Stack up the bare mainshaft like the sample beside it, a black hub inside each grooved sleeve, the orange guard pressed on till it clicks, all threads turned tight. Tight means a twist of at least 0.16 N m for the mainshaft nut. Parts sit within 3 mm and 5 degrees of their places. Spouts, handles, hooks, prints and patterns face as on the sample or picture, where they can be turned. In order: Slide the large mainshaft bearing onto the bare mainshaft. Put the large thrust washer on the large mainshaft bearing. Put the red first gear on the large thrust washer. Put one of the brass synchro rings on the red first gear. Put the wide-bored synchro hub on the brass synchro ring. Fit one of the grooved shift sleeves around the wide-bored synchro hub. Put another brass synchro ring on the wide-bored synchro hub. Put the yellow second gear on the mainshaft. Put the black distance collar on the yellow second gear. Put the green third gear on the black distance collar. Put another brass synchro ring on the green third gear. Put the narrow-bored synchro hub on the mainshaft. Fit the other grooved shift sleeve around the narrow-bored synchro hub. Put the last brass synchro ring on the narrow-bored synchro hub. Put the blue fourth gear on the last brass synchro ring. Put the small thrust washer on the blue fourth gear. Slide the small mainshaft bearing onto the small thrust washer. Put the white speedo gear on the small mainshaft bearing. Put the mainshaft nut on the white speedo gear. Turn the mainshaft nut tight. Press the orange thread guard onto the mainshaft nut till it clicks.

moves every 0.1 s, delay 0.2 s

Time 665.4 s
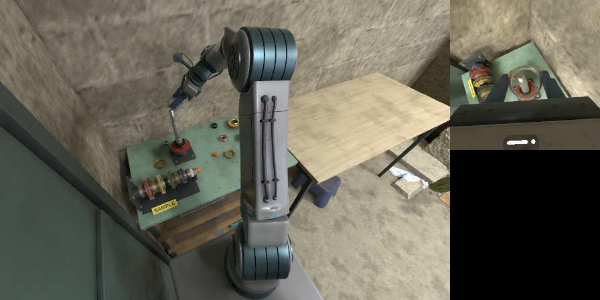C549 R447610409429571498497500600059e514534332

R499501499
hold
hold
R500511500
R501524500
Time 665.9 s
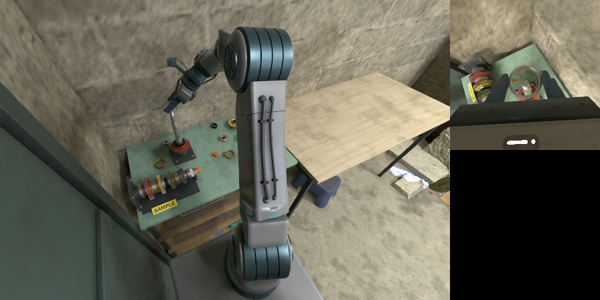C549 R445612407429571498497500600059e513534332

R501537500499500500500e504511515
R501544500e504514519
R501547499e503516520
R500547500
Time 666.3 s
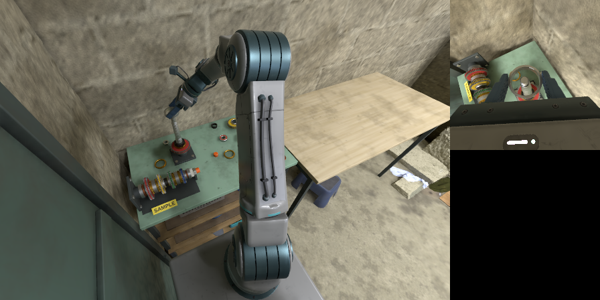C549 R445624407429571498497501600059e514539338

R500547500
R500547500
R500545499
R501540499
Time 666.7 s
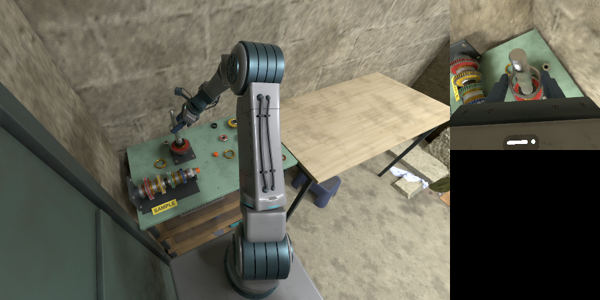C549 R445644407429571497497501600059e515547348

R501529500
R500520500
R500515500
R500512500
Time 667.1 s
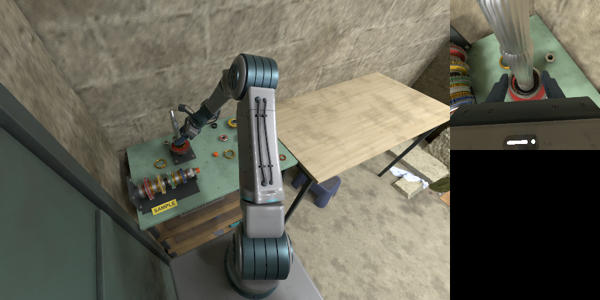C549 R445660407429571497497501600059e516555354

R501507500
hold
hold
R500500500500500500500
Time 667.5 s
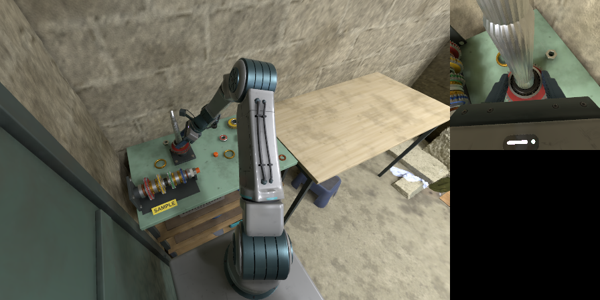C549 R445664407429570498497500600059e516557356

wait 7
R500500500500500500513
hold
hold
hold
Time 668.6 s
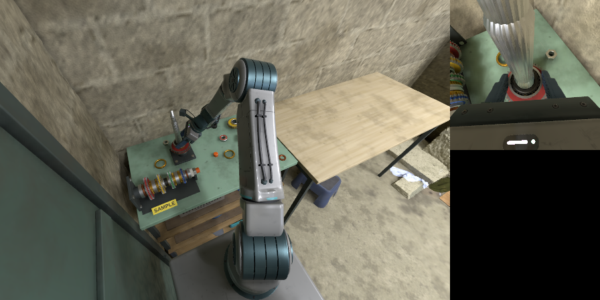C549 R445664407429570498497500600072e516557356

hold
R510500500
R525499501
R541500501
R550502500500500499500
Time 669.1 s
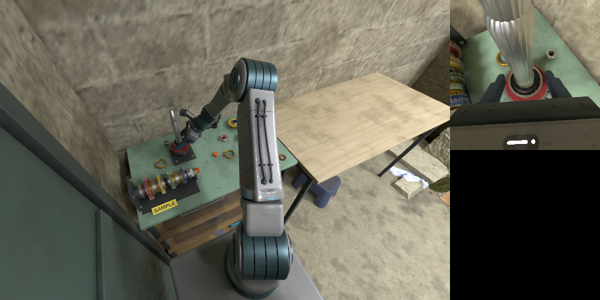C549 R448664407429570498497500600072e519556355

R554506500
R555509499
R555512499
R555513499
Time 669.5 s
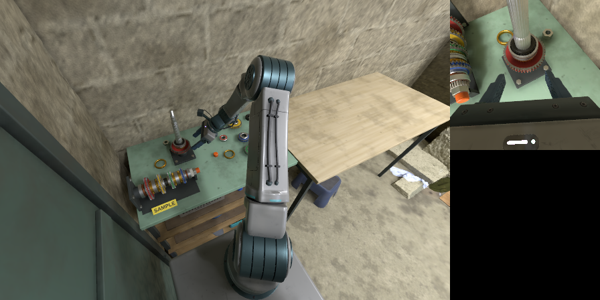C549 R469665407430571498497500600072e530555354

R554514499
R554513499
R549512499
R541510499
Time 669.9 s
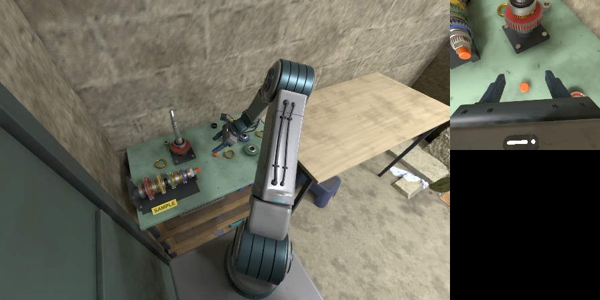C549 R493671406429571498497500600072e541559354

R526507499
hold
R501501500
hold
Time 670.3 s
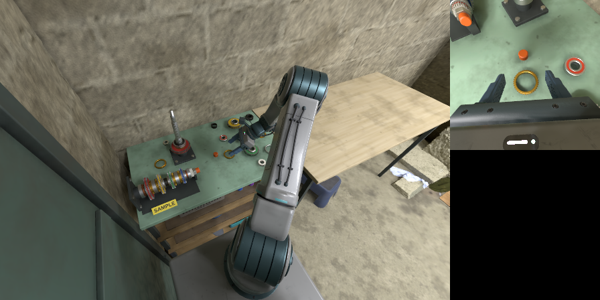C549 R508674405429571498497500600072e547561354

hold
R497506500
R493515500
R492521500
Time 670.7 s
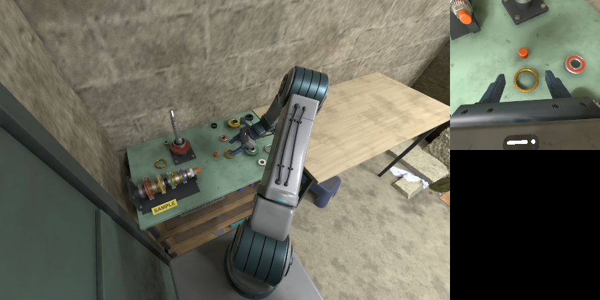C549 R508675405430571498497500600072e547562354

R494522500
R497516501
hold
hold
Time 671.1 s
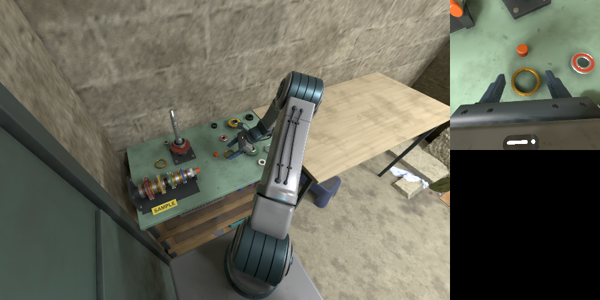C549 R505683405429571497497500600072e547568358

R500500499500500500460
R500500499500500500460
R500500500500500500460
R500500500500500500490
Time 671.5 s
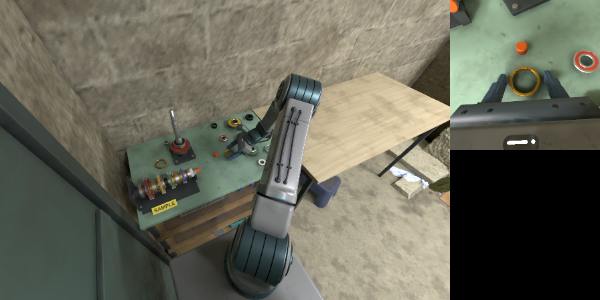C549 R505684405429571498497500600057e547568358

R500500500500500500490
R498491500500500500490
R495478500
R488466500
R481458500
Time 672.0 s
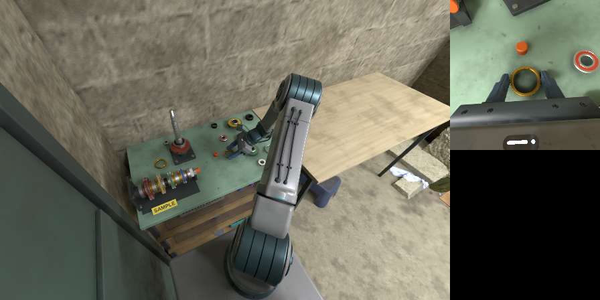C549 R504682405429571498497500600057e546565356

R476455500
R474455500
R473455500
R472455500
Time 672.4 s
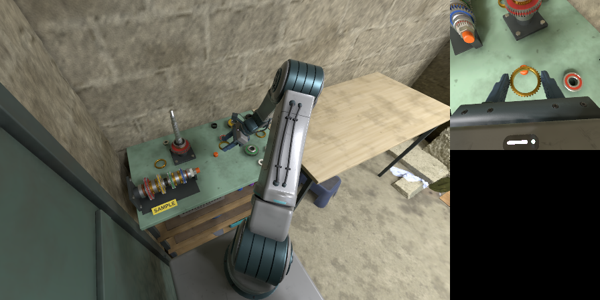C549 R496664406430571498497500600057e539552349

R472456500
R472456500
R473456501
R473456501
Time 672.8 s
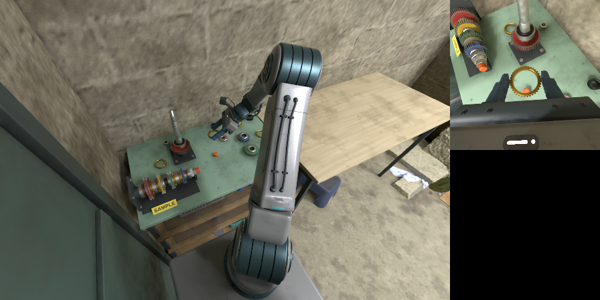C549 R484644406430571498497500600057e530542341

R473456500
R473456500
R472456501e491489485
R470458501
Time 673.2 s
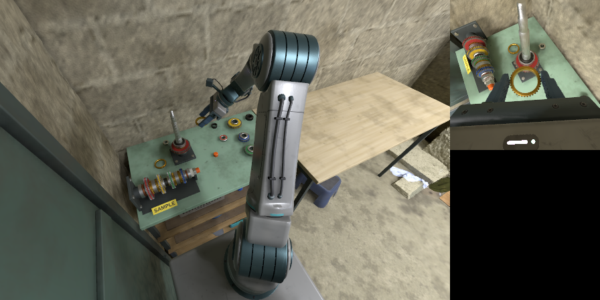C549 R472625406430571498497500600057e524535333

R465468501
R456482501
R457496501
R466507501
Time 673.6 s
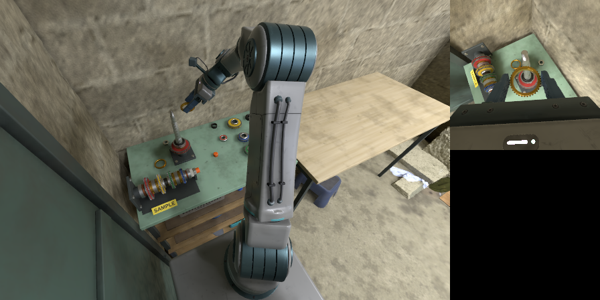C549 R458610407430571498497500600057e518533330

R480510501
R492505500
R499500500
hold
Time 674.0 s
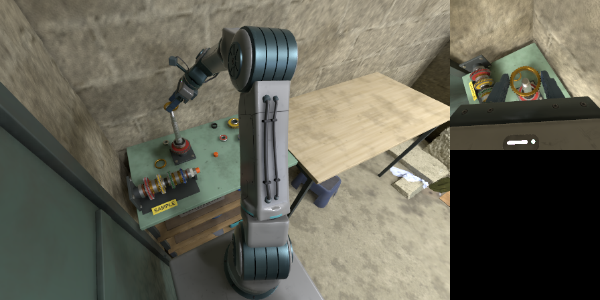C549 R445612408430571498497500600057e515534332

hold
hold
R501513499
R500527499500500501500
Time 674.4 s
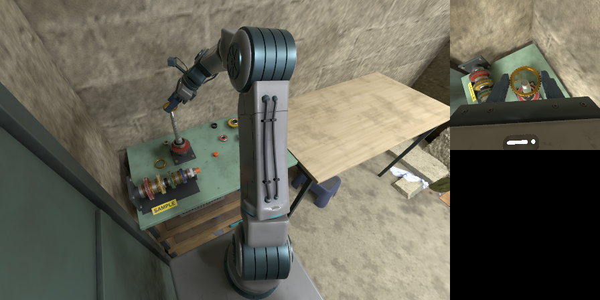C549 R445612408430571498497500600057e515534332

R500539499
R500546500
R500550499
R500550499
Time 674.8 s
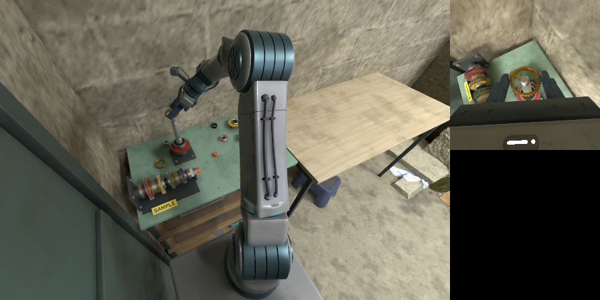C549 R445625407429570498497500600057e515539339

R500549500
R500548500
R500542500
R501533500
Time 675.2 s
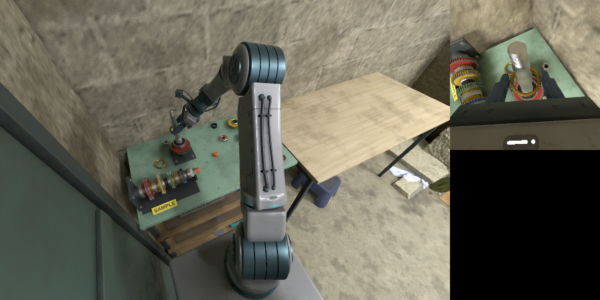C549 R445647407429570498497500600057e516549349

R501522500
R500514500
R500507500
R500503500
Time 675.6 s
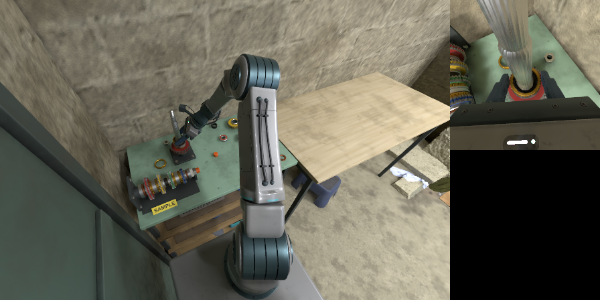C549 R445660407429570498497500600057e517555354

hold
hold
R500500500500500500500
hold
hold
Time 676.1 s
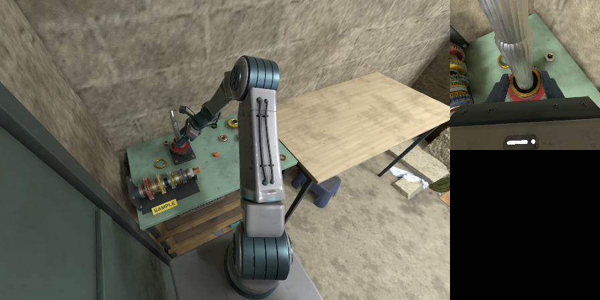C549 R445660407429570498497500600057e517555354

hold
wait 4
R500500500500500500536
hold
hold
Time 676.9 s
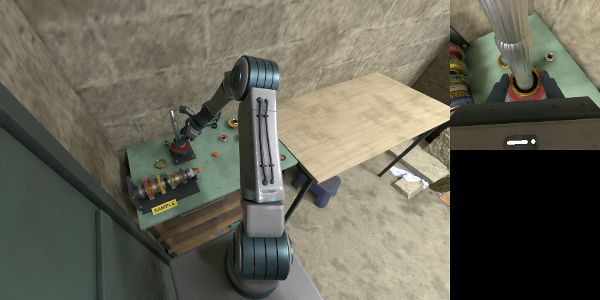C549 R445660407429570498497500600072e517555354

hold
R503500500
R515500501500501499500
R528500504500502499500
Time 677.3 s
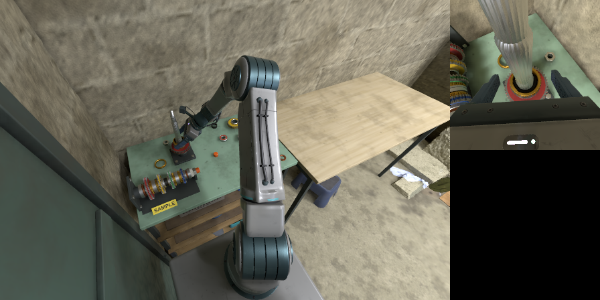C549 R445660407429570498497500600093e517555354

R539500511500504500500
R544502519500505500500
R544505527500507500500
R541508532500508500500
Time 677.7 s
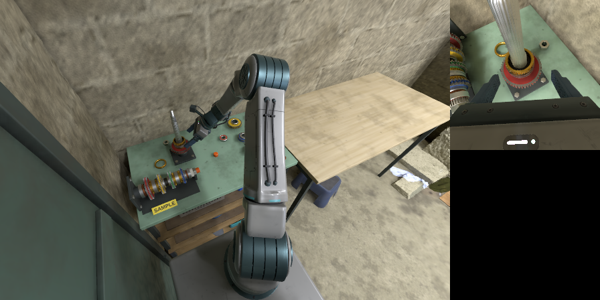C549 R461660411429571502502500600093e524554354

R539509535500508500500
R538510535500508500500
R537510536500508500500
R537510536500508500500
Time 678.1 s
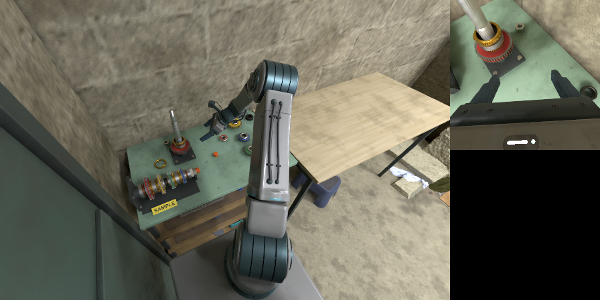C549 R478664426430571510514500599093e531560357

R537510536500509500500
R537510536500509500500
R537510536500509500500
R537510536501509500500
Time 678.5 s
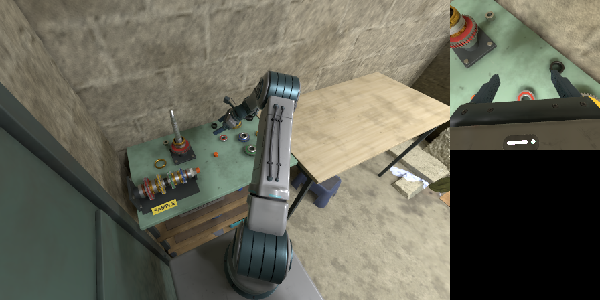C549 R495669441432571518526501596093e535570362

R538510536501509500500
R536509535500508500500
R530508530500507500500
R522506522501505500500
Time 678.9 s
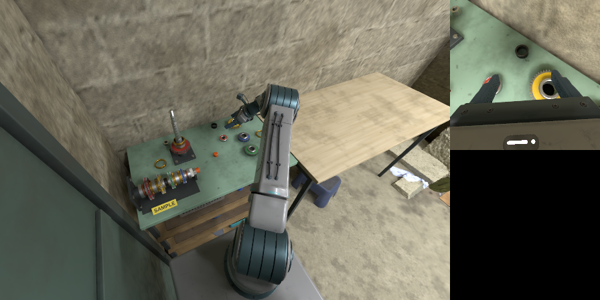C549 R511673456434571527538501592093e540583367

R513503511501503500500
hold
hold
hold
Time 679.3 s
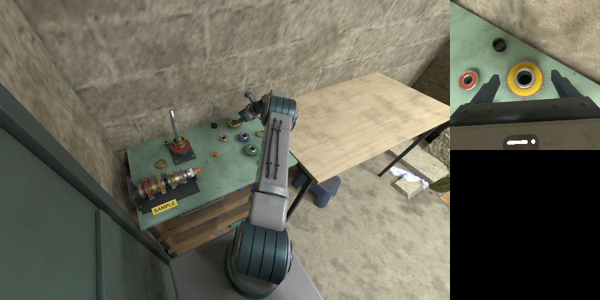C549 R517675462436570530543500590093e541590368

hold
R496509501
R492518502
R492522502
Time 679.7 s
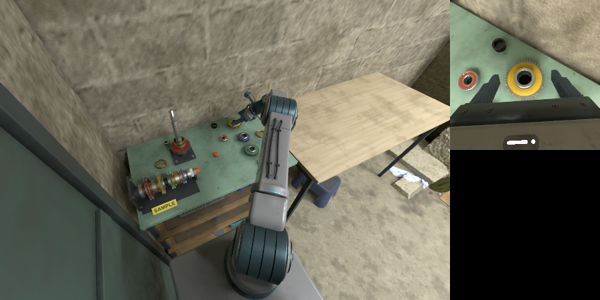C549 R516676462436570530543500590093e541591369

R496518502
R499510501
R499504500
hold
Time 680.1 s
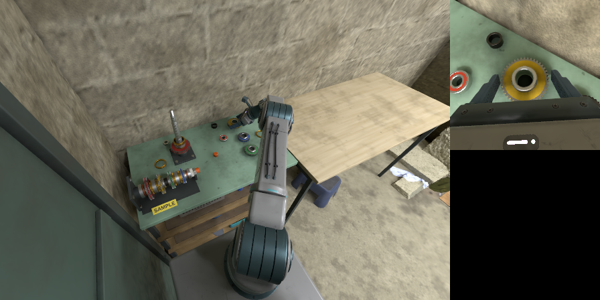C549 R514683463436570530543500590093e540597370

hold
R500500500499500500460
R500500500499500500460
R500500500500500500460
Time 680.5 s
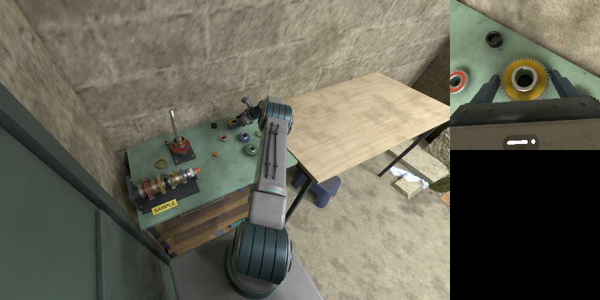C549 R514684463436571530543500590082e540597370

R500500500500500500490
R500497499500500500490
R497486497500499500490
R492472493500498500500
R483459487501496500500
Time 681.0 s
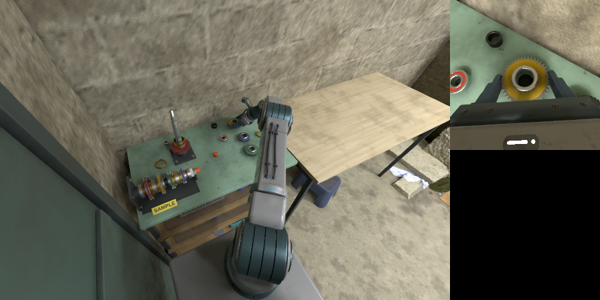C549 R514683462436571530543501591080e540595369

R476455479501495500500
R472456476500494500500
R470459475500493500500
R469460475500493500500
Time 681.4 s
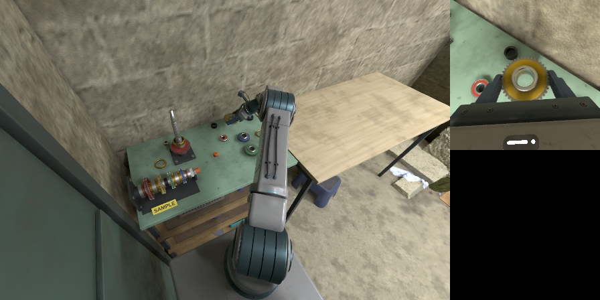C549 R506667456435571526537500593080e536576365

R469460475500494501500
R470459475500494501500
R470460475500494501500
R470460475500494500500
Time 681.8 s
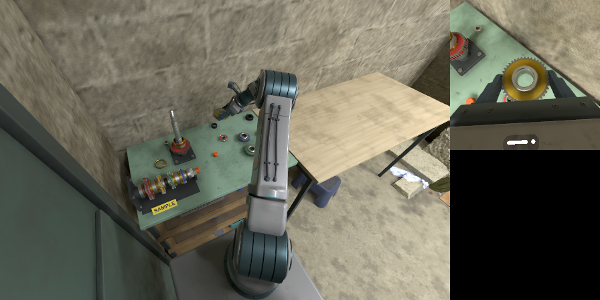C549 R493651446432571520528500596080e531561357

R470461474500493500500
R470461474500493500500
R470461475500494501500
R470460475500494501500
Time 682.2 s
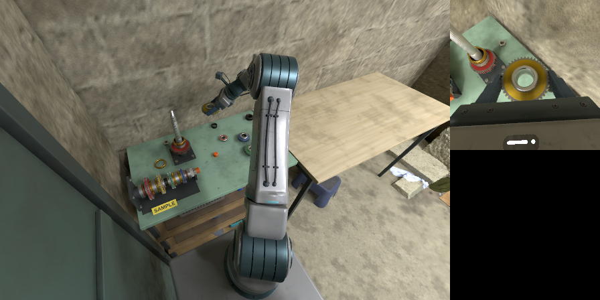C549 R480634435431571513519500598080e525548348

R471461475500494500500
R469463474500493500500
R467468472500493501500
R464476470500493501500
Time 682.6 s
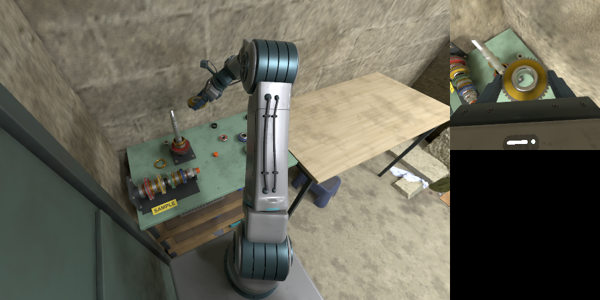C549 R466618425430571507510500600080e519539339

R462485468500494500500
R466495472500495500500
R474500478500496501500
R487501489500497501500
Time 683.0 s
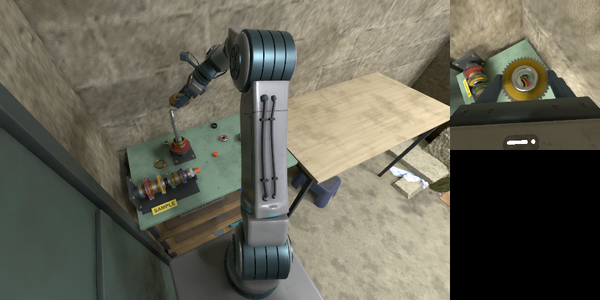C549 R450610412430571500500500600080e514534332

R497499496
hold
hold
hold
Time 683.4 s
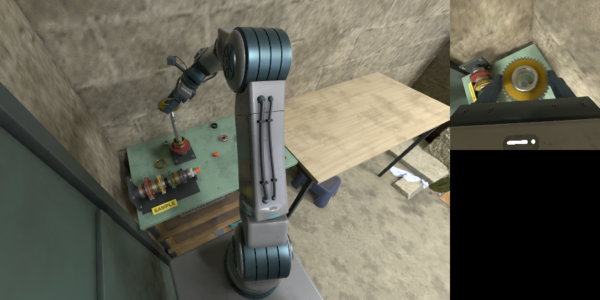C549 R445611408430571498497500600080e513534332

R501509499
R502521498
R502533498500501501500
R501540499
R501543499e505516521
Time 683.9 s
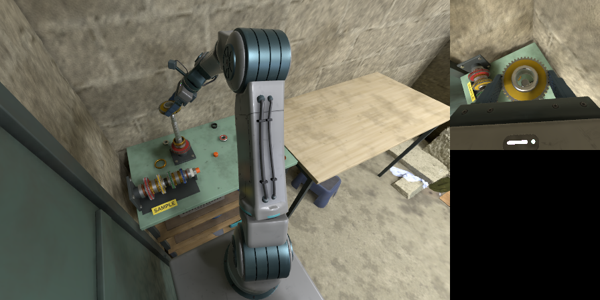C549 R445617407429571498497500600080e513536334

R501544500
R501543500
R501542499
R501536499
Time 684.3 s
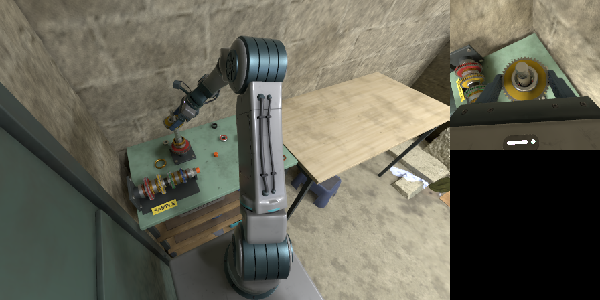C549 R445637407429570498498500600080e514543344

R501527499
R501521499
R501519499
R500515500
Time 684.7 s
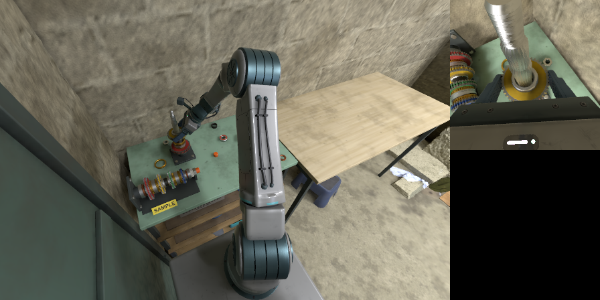C549 R445652407429571498498500600080e515550350

R500509500
R500504500
hold
hold
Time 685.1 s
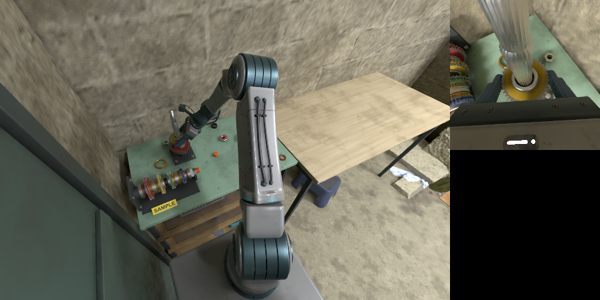C549 R445658407429570498498500600080e516553353

R500499500
hold
hold
hold
R501498500
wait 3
R500498500500500501513
R500500500500500500500
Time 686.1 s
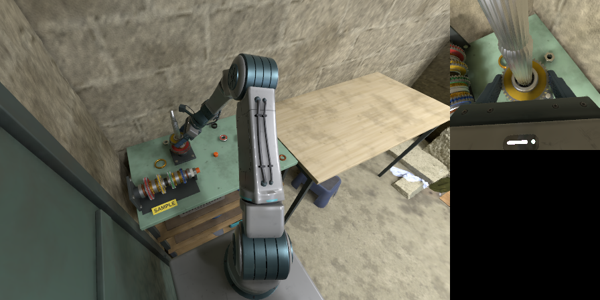C549 R445658407429571498498500600080e516553353

hold
R508501501
R521500502500501500500
R534500510500503500500
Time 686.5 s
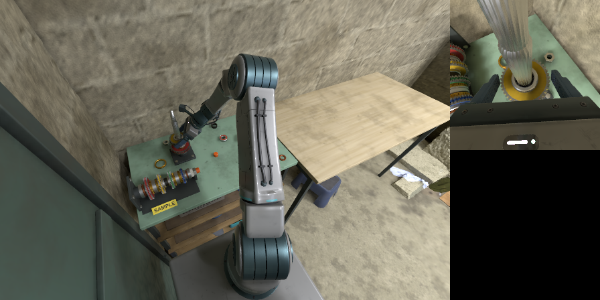C549 R446658407429571498497500600093e516553353

R540503521500504500500
R538508532500506500500
R533512540500507500500
R527513544500507500500
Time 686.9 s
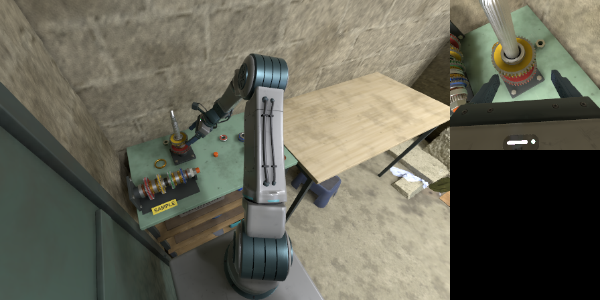C549 R462660415429571503504500600093e523555354

R525515545500507500500
R524515546500508500500
R524515546500508500500
R524515546501508500500
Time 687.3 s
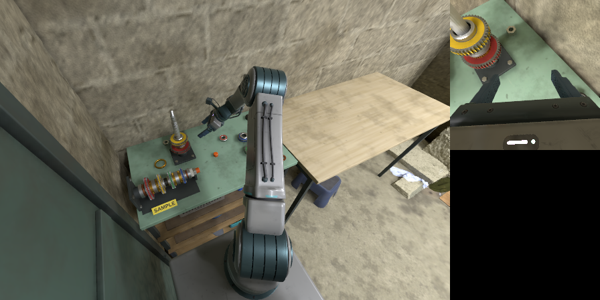C549 R474666434430571510514501599093e525567362

R524515545501508500500
R523513541500507500500
R518510534500506500500
R511507521501504500500
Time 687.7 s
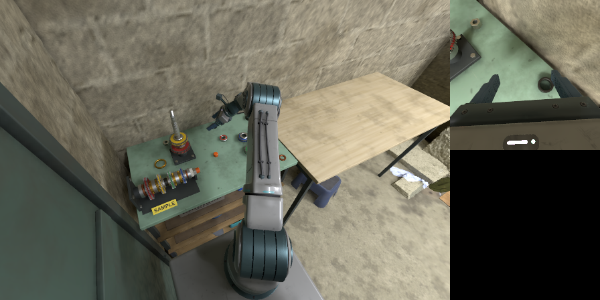C549 R484673453431571517525501597093e526583369

R504502508
R501500502
hold
R500500500500500500460
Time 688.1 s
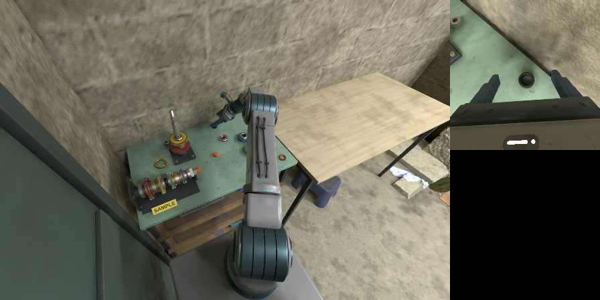C549 R487674459432571520528500596093e527588370

R498506501500500500460
R494516503500500500460
R492523503
R494523502
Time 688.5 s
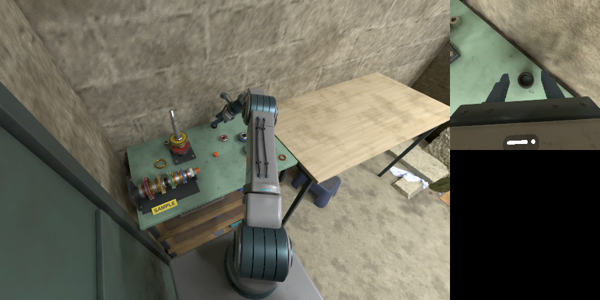C549 R486678459432571520528500596048e526592371

R497516501
R499507501
hold
R500500500
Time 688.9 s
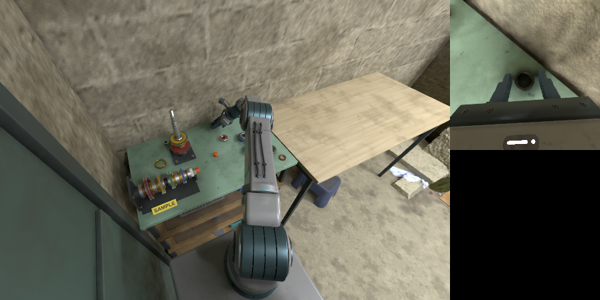C549 R484685460432571520528500596048e525598372

R500500500500500500460
R500500500500500500460
R500499500500500500460
R500500500500500500490
